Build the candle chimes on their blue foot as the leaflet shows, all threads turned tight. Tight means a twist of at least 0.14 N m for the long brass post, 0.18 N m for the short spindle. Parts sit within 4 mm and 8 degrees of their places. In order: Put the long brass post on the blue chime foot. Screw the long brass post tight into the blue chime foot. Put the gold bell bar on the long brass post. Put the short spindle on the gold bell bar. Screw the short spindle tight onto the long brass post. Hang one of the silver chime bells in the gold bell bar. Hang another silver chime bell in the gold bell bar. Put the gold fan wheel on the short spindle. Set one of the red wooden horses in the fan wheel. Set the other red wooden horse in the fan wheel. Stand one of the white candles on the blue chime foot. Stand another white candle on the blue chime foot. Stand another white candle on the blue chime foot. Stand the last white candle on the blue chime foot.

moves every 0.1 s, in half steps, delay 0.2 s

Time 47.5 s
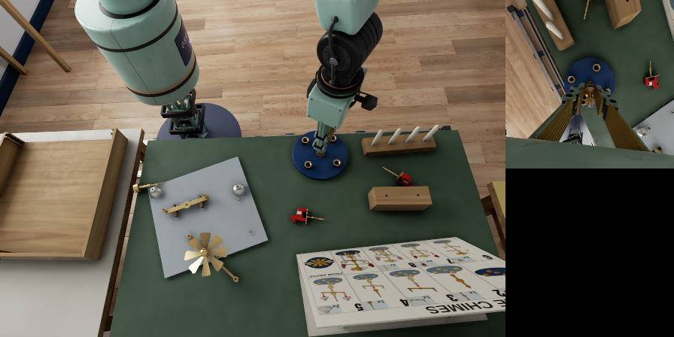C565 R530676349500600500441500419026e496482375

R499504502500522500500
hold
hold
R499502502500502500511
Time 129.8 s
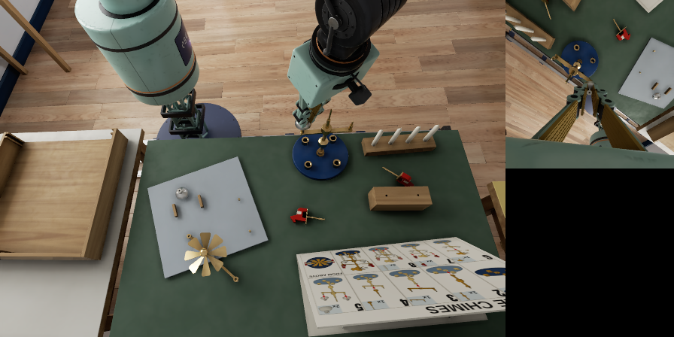C565 R516644347489598518414500449012e477464378

hold
hold
hold
R500506500
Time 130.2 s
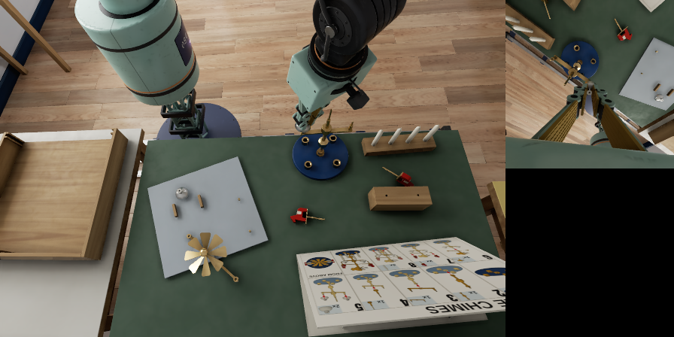C565 R516645347490598518414500450012e477464377

R501514498
R501516498498500499500
R500516500
R499516502
R501518498
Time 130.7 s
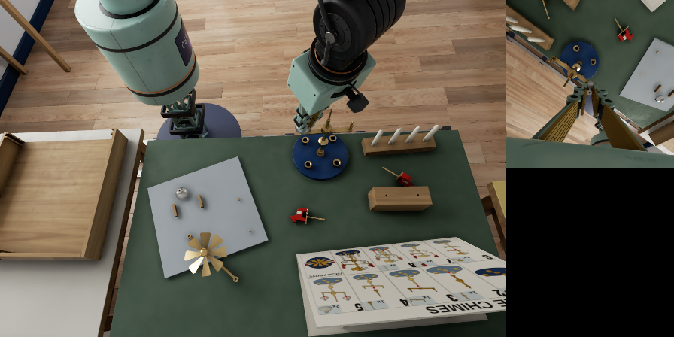C565 R516648347490598518414500449012e478466376

R500514500
R500512500
hold
hold
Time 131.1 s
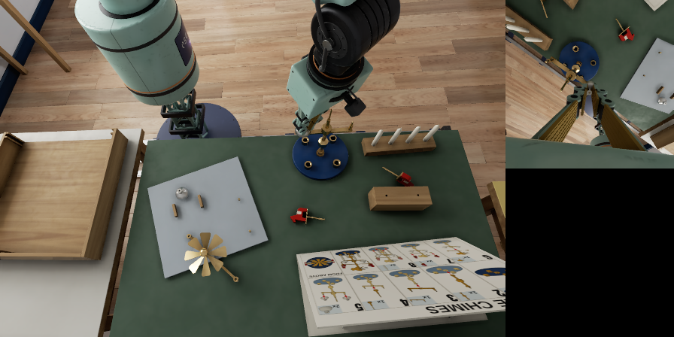C565 R516651347490598517414500449012e480468375

hold
R500500500500500500510
hold
hold
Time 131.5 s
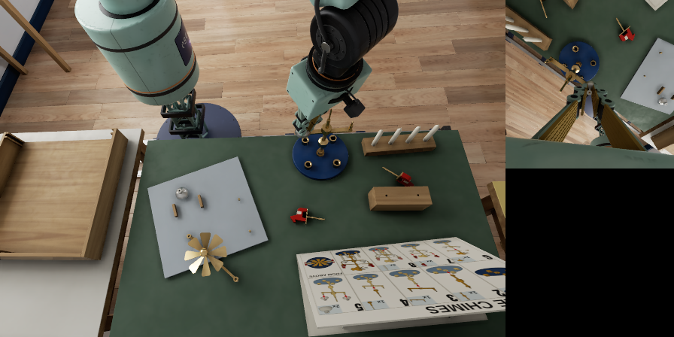C565 R516652347490598517414500449013e480468375

hold
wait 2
R502482497
R501462491
R491444485
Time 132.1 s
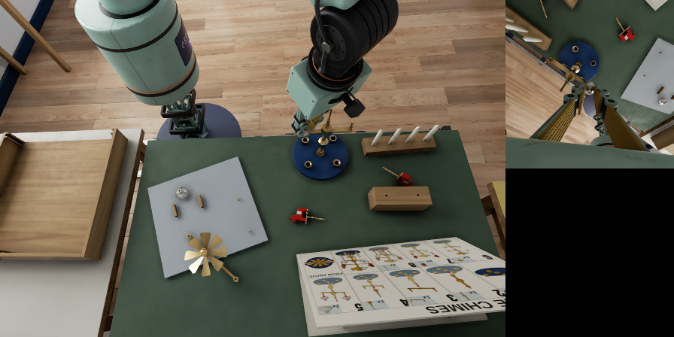C565 R516652347490598517414500449022e479467375

R478446479
R447476475502502501500
R419512472
R407534469
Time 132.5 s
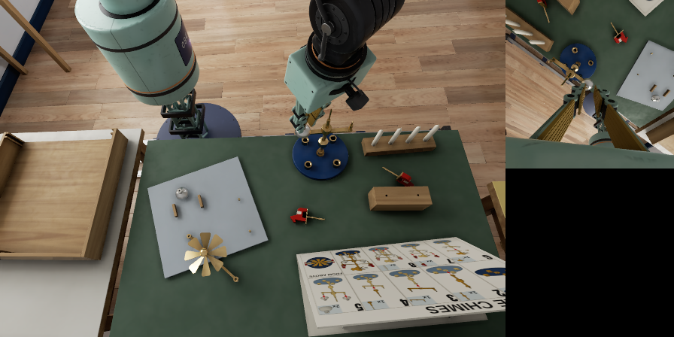C565 R512641343491598517414500450022e471461376

R403536474
R406536473499500502500
R407536471499500502503
R406536473
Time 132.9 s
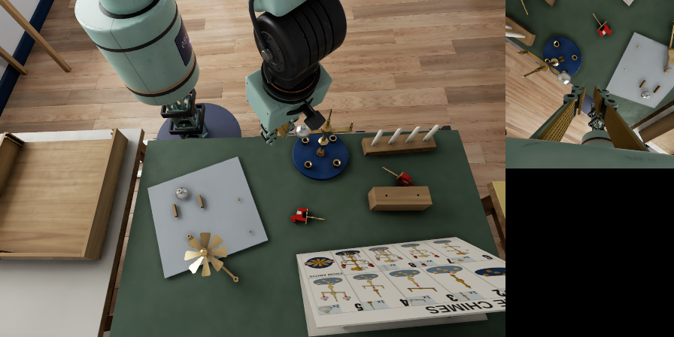C565 R492647337491598518413501451022e462462367

R406538473
R406538473498500503500
R406536473
R406536473498500503500
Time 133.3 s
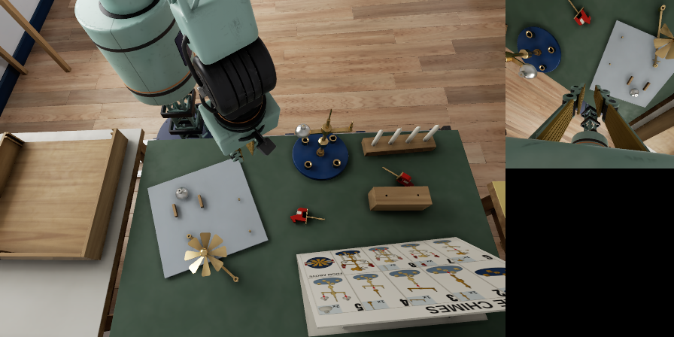C565 R472655331492598519413502451025e452466356

R406538473
R406538473
R406536473498500503500
R407538471
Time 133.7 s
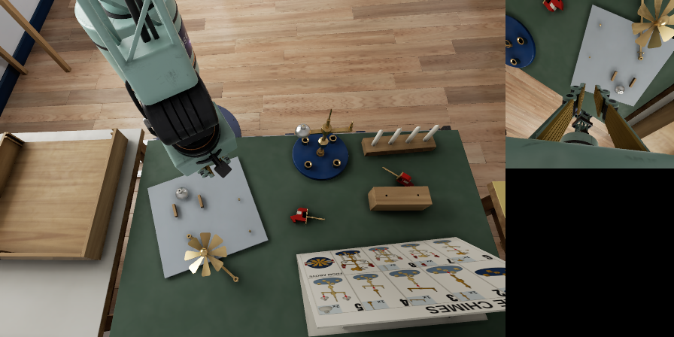C565 R451663325492598519413502451025e440470345

R409538473
R422540478
R440544487500500504500
R465540495
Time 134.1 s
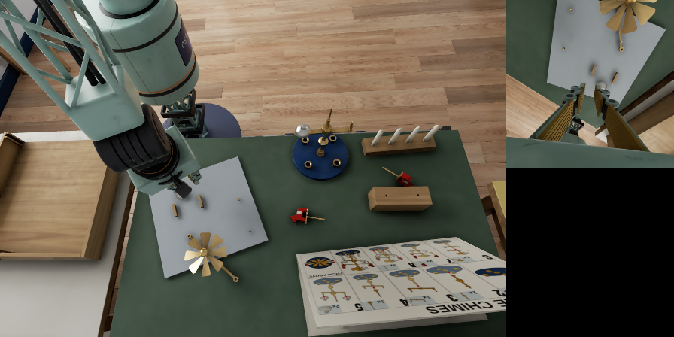C565 R431672319493598519412503452025e427477335

R487534502
R498518503
R502506501
hold
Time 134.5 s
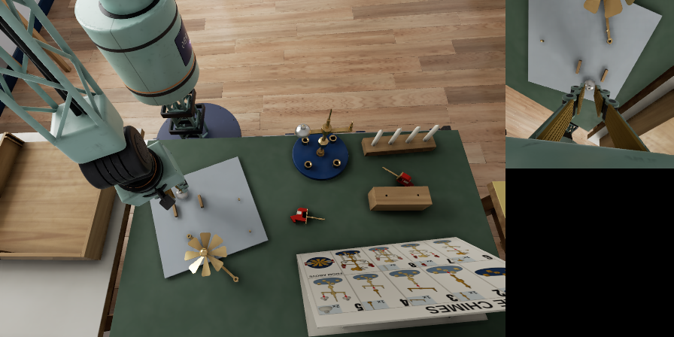C565 R425680318492598519412502452025e426482329

hold
R499512502499502502500
R499522506498502503500
R499526506
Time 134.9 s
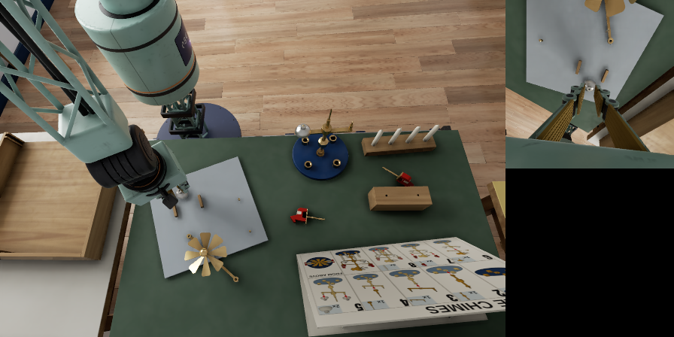C565 R425680318491598518412501452025e427483329

R497524505
R495524504
R498520503
R499510502
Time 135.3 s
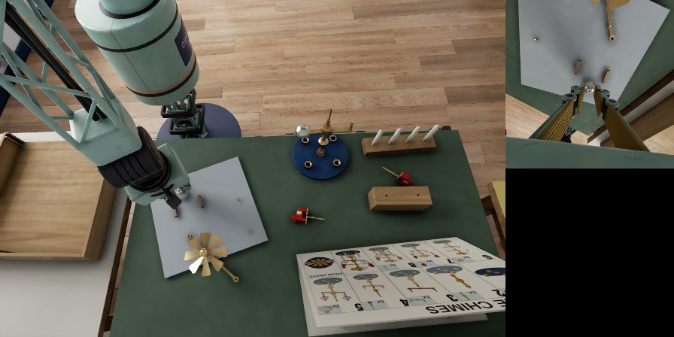C565 R424686320489598518412499452025e428488326

R500502500
hold
R500500500500500500475
R500500500
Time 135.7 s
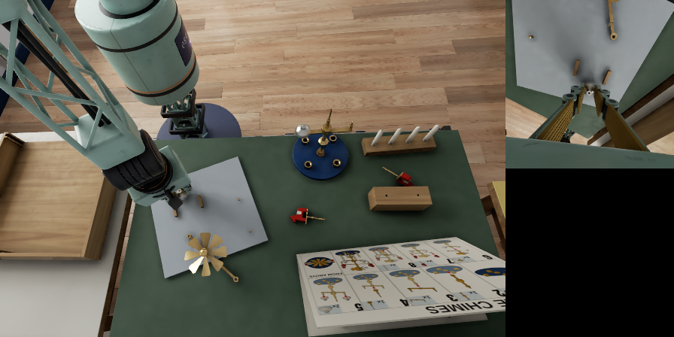C565 R424688320489598518412499452025e428489325

hold
hold
hold
hold
hold
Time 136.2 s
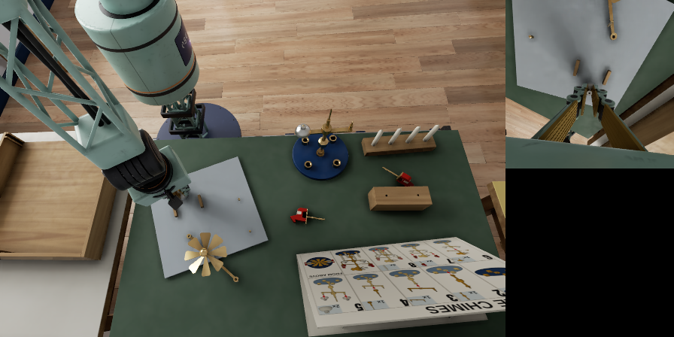C565 R424688320489598518412499452012e428489325

hold
R500478500
R503456499
R515436498498498499500
R534428495
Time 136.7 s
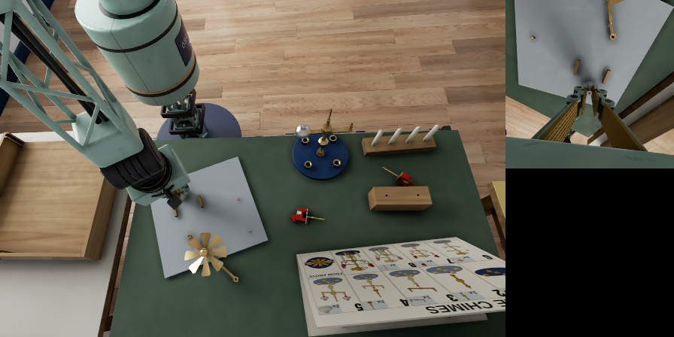C565 R424683320490598517412499452012e428484328

R560430490497498501500
R582442485497496498500
R594450480497496498500
R596452481498496496500
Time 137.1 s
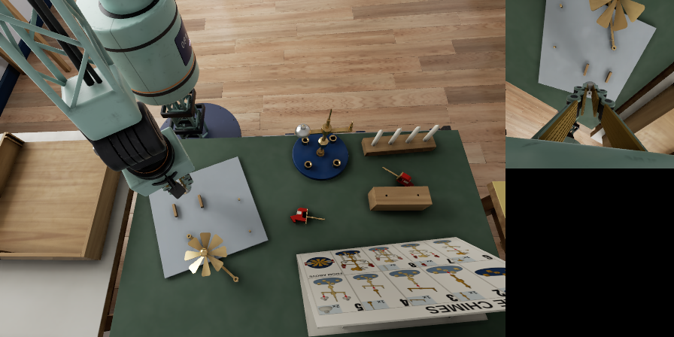C565 R436668318490598514413498450012e434472340

R596450481496494495500
R596452481496494495500
R596452481496496495500
R598454482496496495500
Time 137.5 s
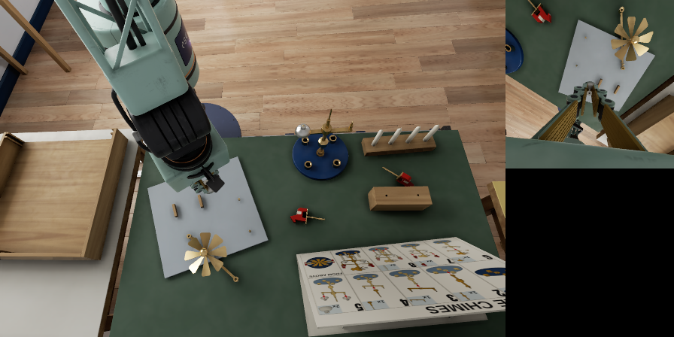C565 R457657314490599511415497447012e444467351

R598456489496494495500
R599456495496494495500
R600462505498494496500
R602468513499494497500
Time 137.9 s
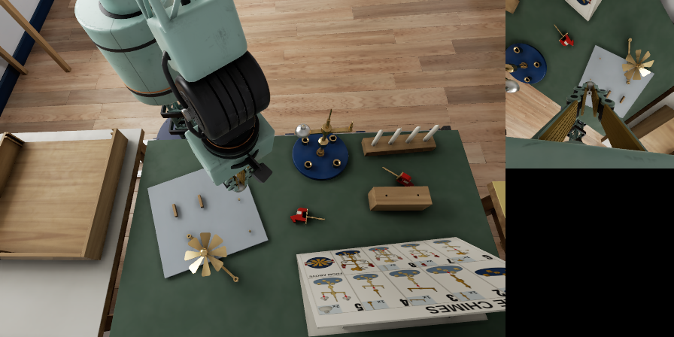C565 R479647311491599507417496444012e453463360

R600474524501494498500
R599480534503492499500
R598486543503492499500
R596492549504492498500
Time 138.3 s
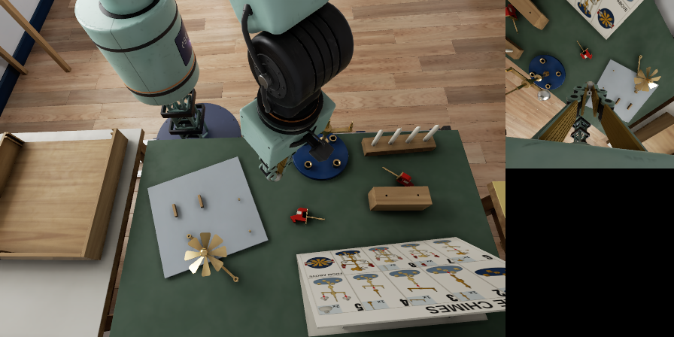C565 R501640316490599506421496439012e465463367

R591496558505494499500
R589500561507494500500
R588502563509492501500
R587502565509492501500
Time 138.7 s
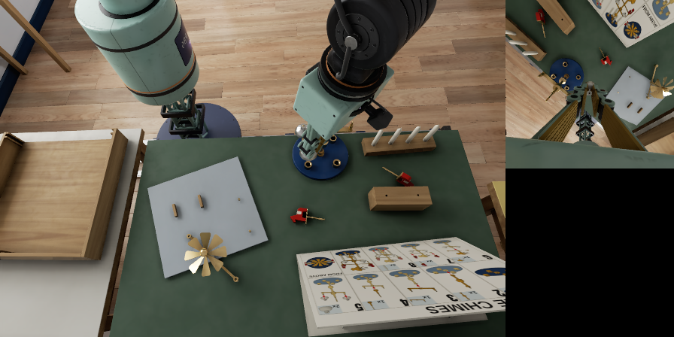C565 R521639328488599508424496435012e477466375

R587502565507494500500
R582504562507494500500
R568512551507494500500
R553524537505496499500
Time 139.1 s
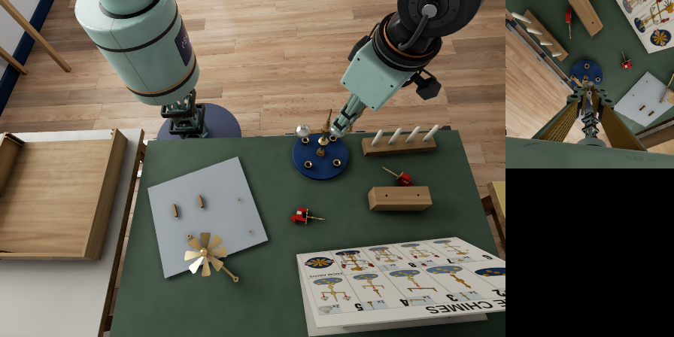C565 R540639342485598512428497431012e489470382

R528530519
R507530507504500498500
R498520499
R498508499
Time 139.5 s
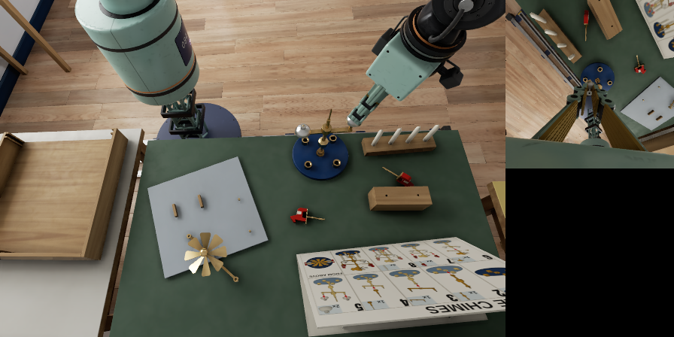C565 R547645347484598514430498429012e496476383

hold
R500500500498500499500
hold
hold
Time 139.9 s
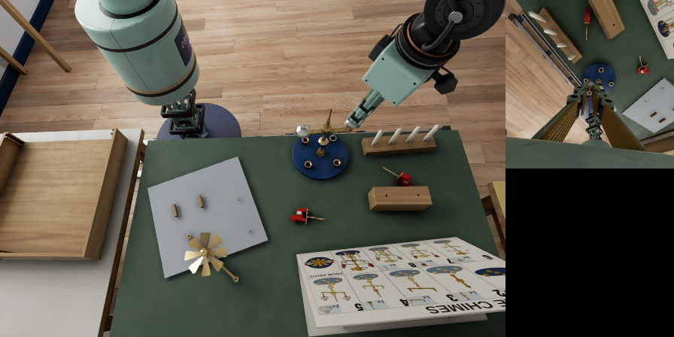C565 R547646347485598514429500429012e495476382

R499506497
R498512499498500499500
R500516500
R500516500
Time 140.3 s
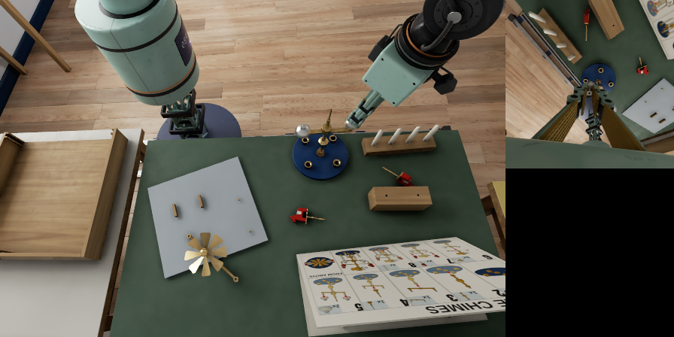C565 R547647347485598514429499429012e496476382

R501518498
R500518500
R500516500
R500514500
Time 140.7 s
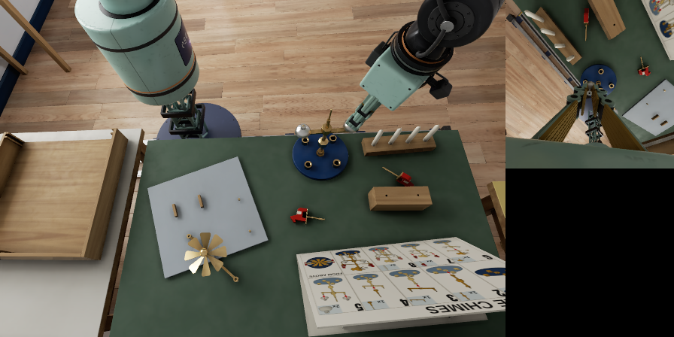C565 R547651347485598514429499429012e497478381

hold
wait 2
R500502500500500500510
hold
hold
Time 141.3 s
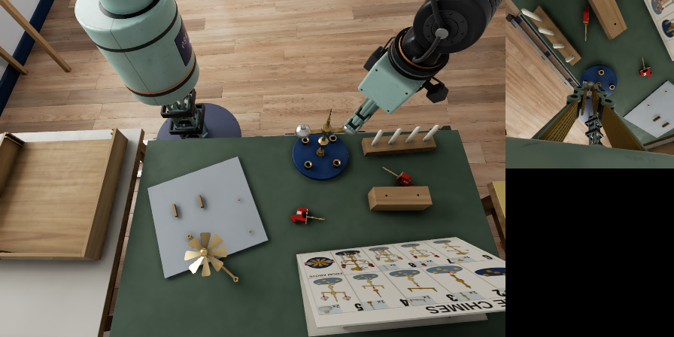C565 R547652347486598513429499429012e498479380

R500500500
hold
hold
hold
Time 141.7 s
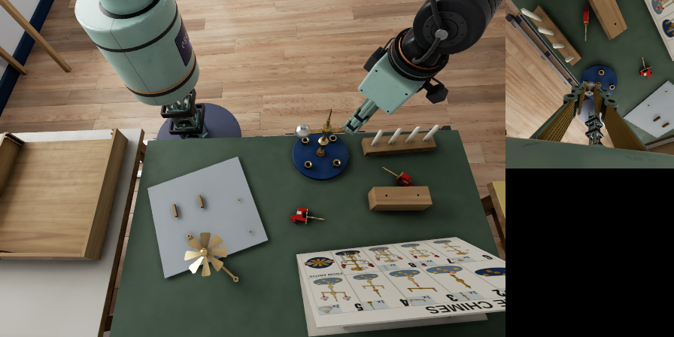C565 R547652347486598513429499429022e498479380

R502482497
R504462493
R498442485
R488440474498502499500
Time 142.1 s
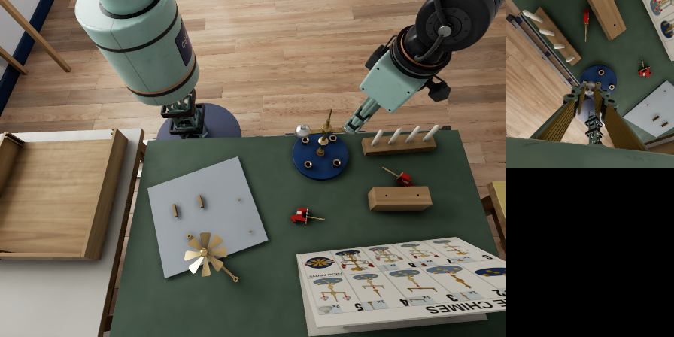C565 R548648346486598513429499429022e496477381

R460460459498504499500
R431490448496506500503
R418510438497508498500
R414514441497508498504
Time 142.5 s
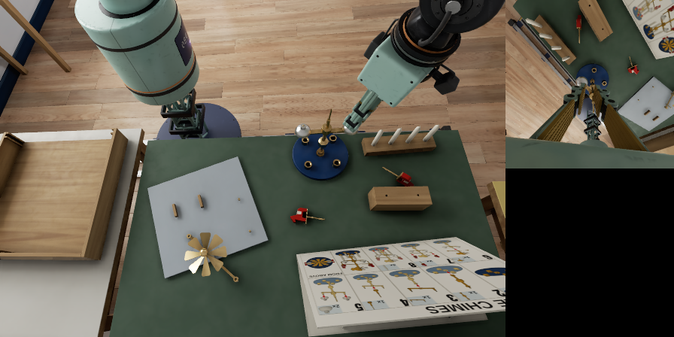C565 R539640338487599512427499431022e487471379

R414516441496508500500
R416516442496508500500
R416514442494508499500
R415514439493506500503
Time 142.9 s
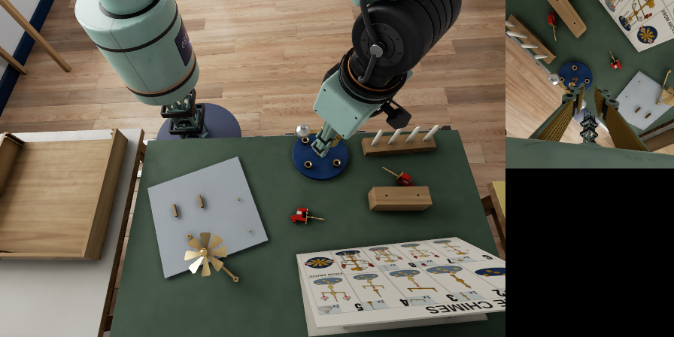C565 R521643325491599511423500436026e477469370

R416514442493506500500
R417514440496508500500
R414514441496508500500
R416516442493508500503
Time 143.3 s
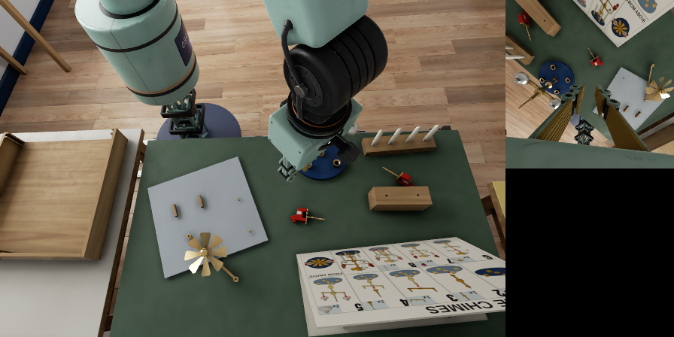C565 R502646312493599508420499441029e465468362

R418516443493508500500
R416514442494508499500
R415514439494508499500
R416514442496508500500
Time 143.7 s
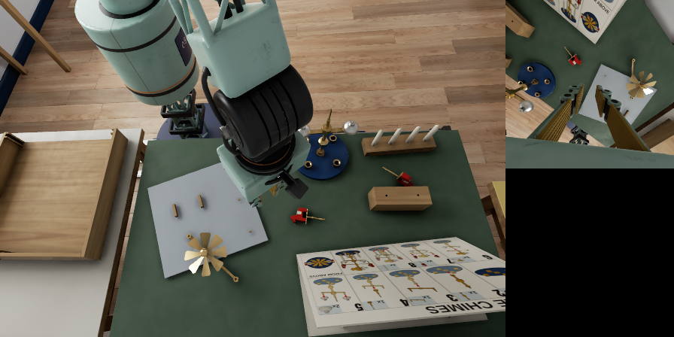C565 R484650299496600505416500446032e454469353

R417516440496506500500
R417516440494506499500
R416516442494508499500
R419516444493508500500
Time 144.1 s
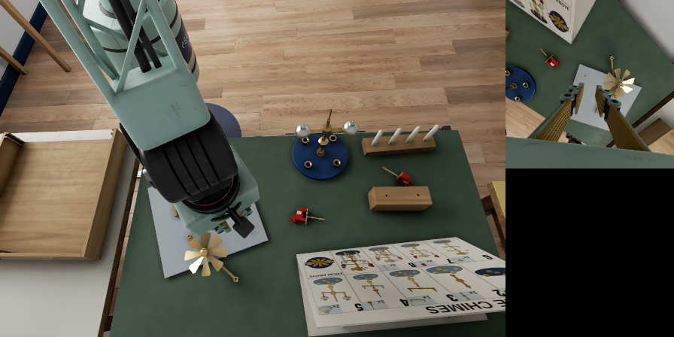C565 R465653286499600503413501450032e441471345

R430524450495506501500
R446530462496506500500
R470534477
R491530492
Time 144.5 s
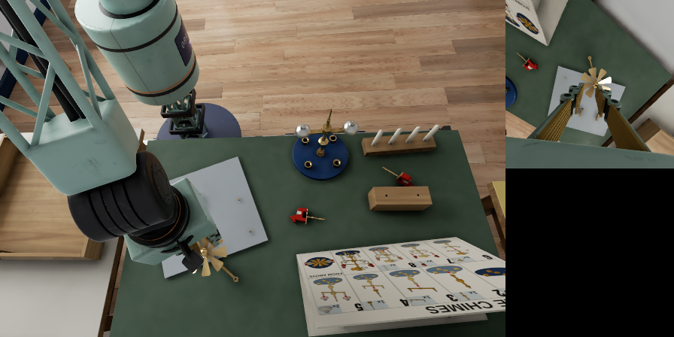C565 R450658275501600501411501455032e431475337

R502516501
hold
R500500500
hold
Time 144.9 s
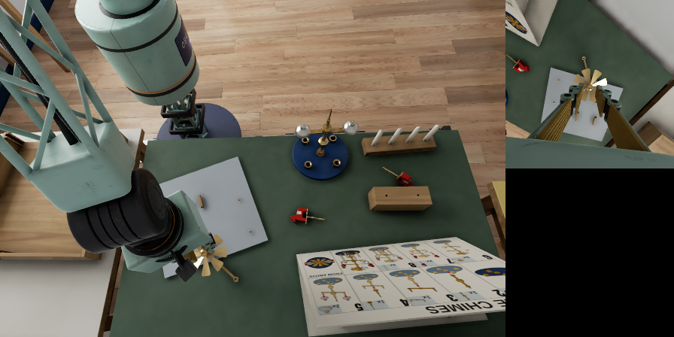C565 R449662274500600500410500455032e431478334

R500504500
R499512502
R500522500499500502500
R500528500
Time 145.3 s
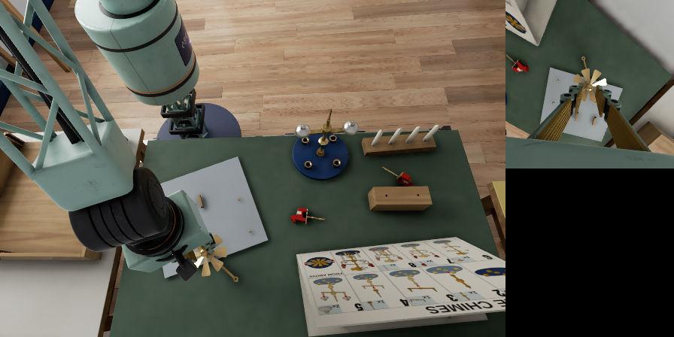C565 R449663274500600500411500455032e431478334

R500528500
R498524499
R500520500
R500512500
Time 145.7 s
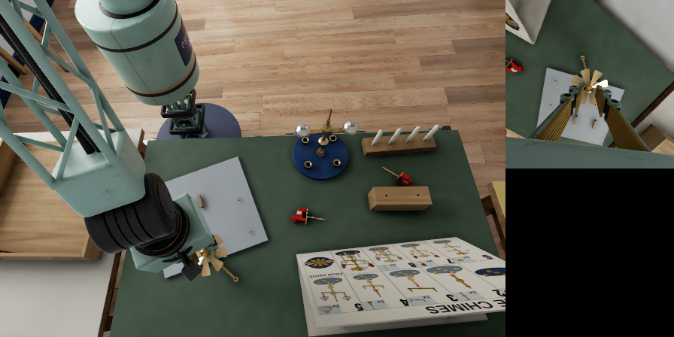C565 R448669274499600500411499455032e432483331

hold
hold
R500498500498500499477
hold
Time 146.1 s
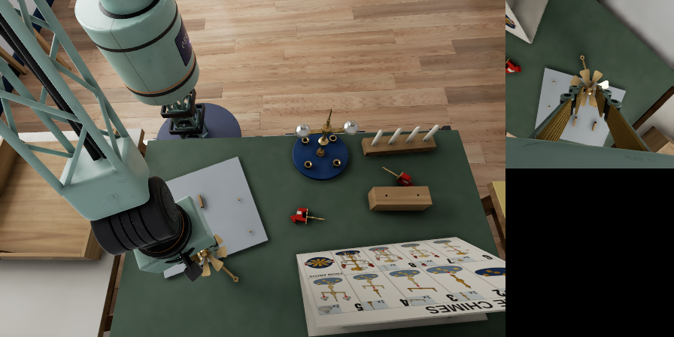C565 R448671274499600500411499455032e433484330

R500500500500500500500
hold
hold
hold
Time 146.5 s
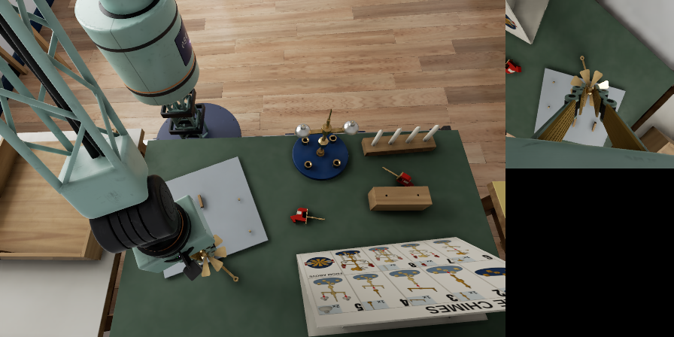C565 R449671274499600499411499455018e433483330

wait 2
R500480500
R500456500
R501432503
R504424505
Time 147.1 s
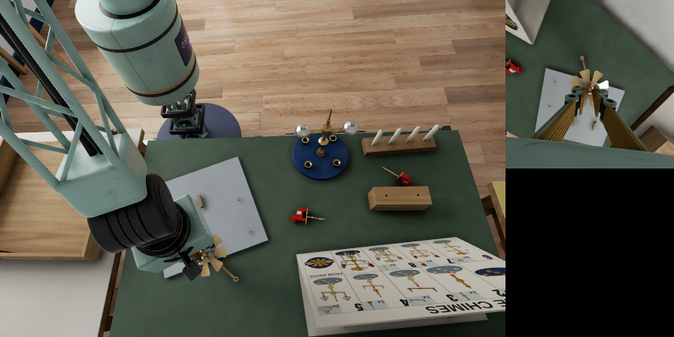C565 R449666274500600499411499455018e432480333

R516420517502496501500
R533424530502490501500
R553438547502486501500
R568450561502484501500
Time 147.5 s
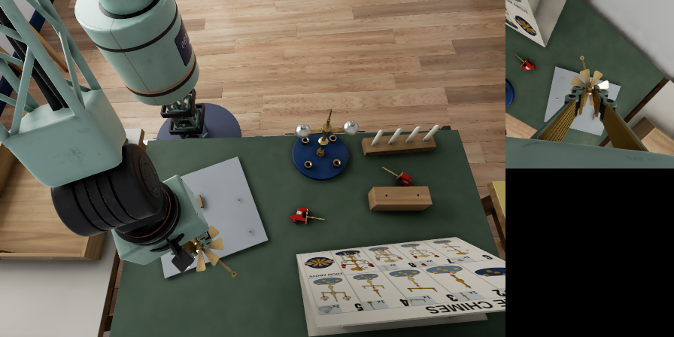C565 R452649278500600498412499452018e432468344

R576456568502482501500
R577456570503480499500
R576456568504480498500
R576456568504482498500
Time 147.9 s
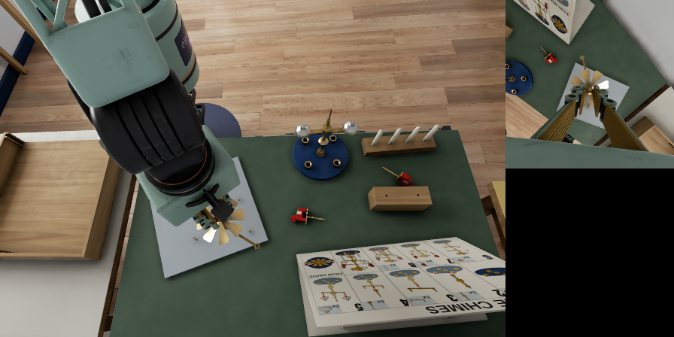C565 R468639292498600497419497441018e440459358

R576456567504482498500
R575458569504482498500
R575458569504480498500
R578458569504480498500
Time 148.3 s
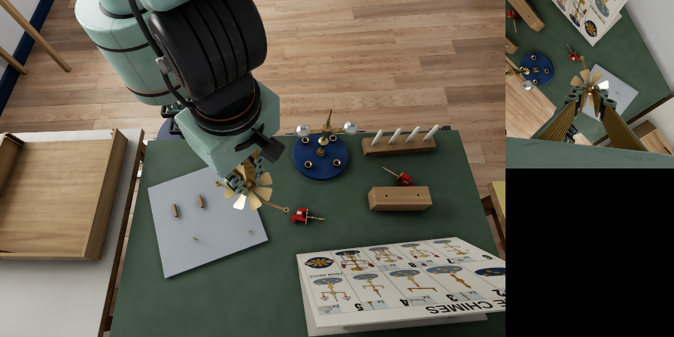C565 R484629307499600498428498430018e447452371

R578456569504482498500
R576456567504482498500
R576456567504480498500
R576458567504480498500
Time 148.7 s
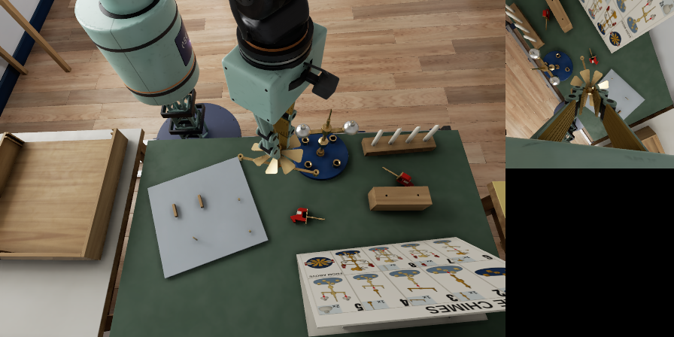C565 R501620322499600498439498420018e452447385

R578458569503482499500
R578458569503482499500
R577458566504482498500
R570462562504482498500
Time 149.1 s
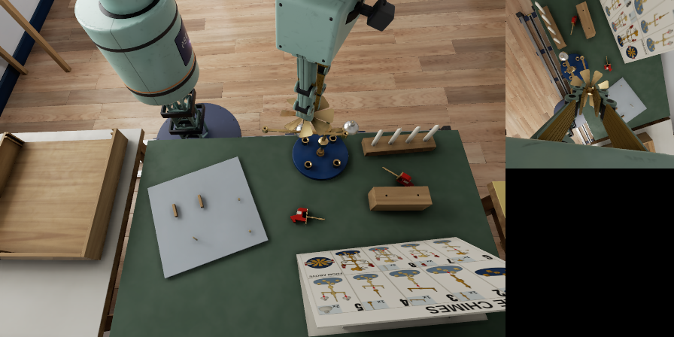C565 R517610337499600498452497413018e457443397

R554486549504486498500
R540514534504490498500
R521530515
R507530504
